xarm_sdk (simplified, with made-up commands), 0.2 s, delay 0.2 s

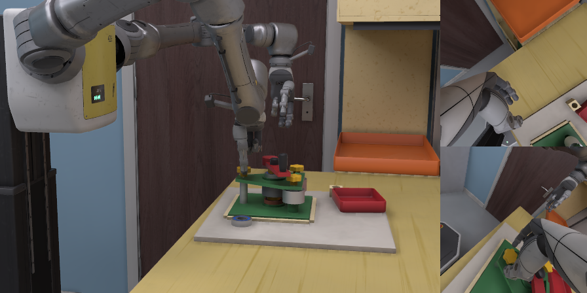R 475 -11 115, -1 1 -100, -9 100 1, 29, tips 13 19 134, 16 82 136, 7 47 80, -11 43 71. L 544 290 189, 0 -71 -70, 0 -70 71, 34, tips 15 -26 134, 26 -76 136, 7 -75 135, -11 -43 72. Base. Camera 675 -1395 411, -18 97 -18, 98 18 0
right.set_servo_cartesian([474.7, -11.5, 114.9, 179.3, -0.3, -174.7])
right.set_gripper_position(236)
right.move_thumb(13.4, 19.4, 134.4)
right.move_index(16.5, 82.3, 135.8)
right.move_middle(6.5, 46.6, 80.0)
right.move_ring(-10.8, 43.3, 71.0)
left.set_servo_cartesian([544.0, 290.0, 189.0, 134.7, 0.0, -0.1])
left.set_gripper_position(276)
left.move_thumb(14.5, -25.9, 133.8)
left.move_index(25.6, -76.0, 135.5)
left.move_middle(6.8, -75.5, 135.1)
left.move_ring(-10.9, -43.5, 71.7)
base.move(0.0, 0.0, 0.0)

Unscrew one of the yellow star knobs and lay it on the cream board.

right.set_servo_cartesian([474.8, -10.3, 115.6, 178.8, -0.1, -229.2])
right.set_gripper_position(235)
right.move_thumb(13.3, 19.5, 134.4)
right.move_index(16.4, 82.1, 135.8)
right.move_middle(6.5, 46.6, 80.2)
right.move_ring(-10.8, 43.4, 70.7)
left.set_servo_cartesian([544.1, 290.2, 188.9, 134.8, 0.0, -0.1])
left.set_gripper_position(279)
left.move_thumb(14.9, -26.0, 133.6)
left.move_index(25.6, -75.5, 136.2)
left.move_middle(6.6, -75.8, 134.9)
left.move_ring(-11.6, -43.5, 71.3)
base.move(0.2, 0.1, 0.0)
